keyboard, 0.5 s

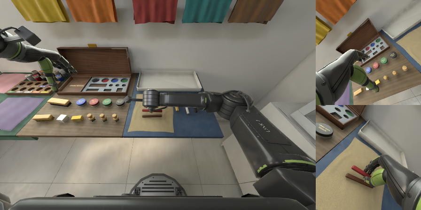R -35 481 388, 0 100 1, 4 -1 100, 9, tips 15 34 125, 24 58 126, 6 58 125, -10 43 56, -22 42 51. L -358 240 342, 0 100 0, 0 0 -100, 96, tips 15 12 123, 21 -106 124, 4 -106 125, -13 -107 122, -28 -104 102. Base. Head 0 49. Camera 1329, 0 75 66, 100 0 0

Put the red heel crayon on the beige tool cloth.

R> f13 s1 q2 x9
